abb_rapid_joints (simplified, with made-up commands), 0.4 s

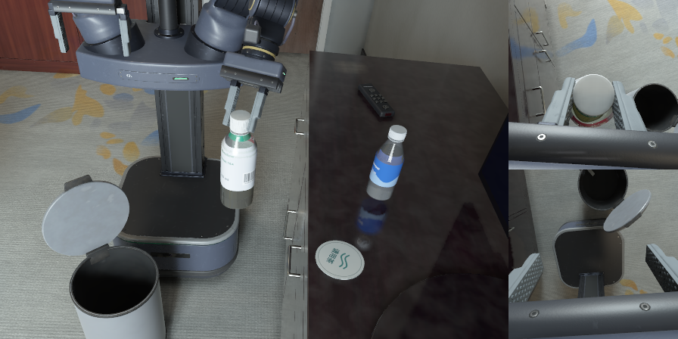R joints -45 29 -24 90 -7 71 27, 441 -60 1036, 0 0 -100, 0 -100 0, 110. L joints 8 24 2 106 -4 15 -30, 564 228 958, 57 -22 -79, -36 -93 0, 37. Torso joints 494. Camera 1255 233 1409, -78 3 -63, -1 100 6
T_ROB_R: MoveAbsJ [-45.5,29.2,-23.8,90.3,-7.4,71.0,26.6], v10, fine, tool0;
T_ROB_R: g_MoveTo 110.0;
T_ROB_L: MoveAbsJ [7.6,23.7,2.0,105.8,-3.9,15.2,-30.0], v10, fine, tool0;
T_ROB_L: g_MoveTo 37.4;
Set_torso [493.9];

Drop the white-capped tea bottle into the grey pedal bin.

T_ROB_L: MoveAbsJ [-2.4,31.2,-0.7,112.0,-6.1,4.1,-26.6], v300, fine, tool0;
T_ROB_L: g_MoveTo 29.0;
